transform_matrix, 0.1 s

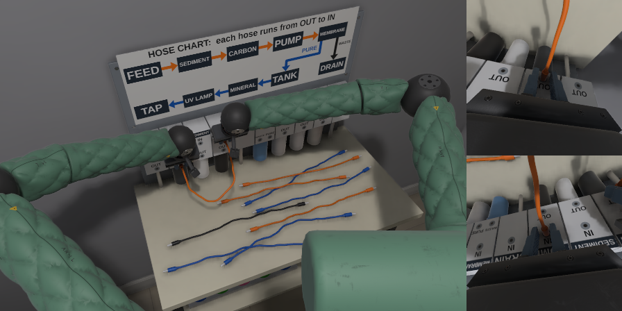R 838 9 992, 52 4 -85, -8 100 1, 23. L 829 171 930, 43 3 -90, -7 100 0, 23. Camera -41 217 1827, 68 -18 -71, -28 -96 -3
right matrix: -0.848 -0.076 0.524 0.838 -0.062 0.997 0.045 0.009 -0.526 0.006 -0.850 0.992; gripper: 0.023
left matrix: -0.902 -0.071 0.427 0.829 -0.065 0.998 0.028 0.171 -0.428 -0.002 -0.904 0.930; gripper: 0.023

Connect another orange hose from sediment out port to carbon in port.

right matrix: -0.849 -0.075 0.523 0.837 -0.061 0.997 0.044 0.009 -0.525 0.005 -0.851 0.993
left matrix: -0.901 -0.071 0.428 0.828 -0.065 0.997 0.028 0.171 -0.428 -0.003 -0.904 0.931
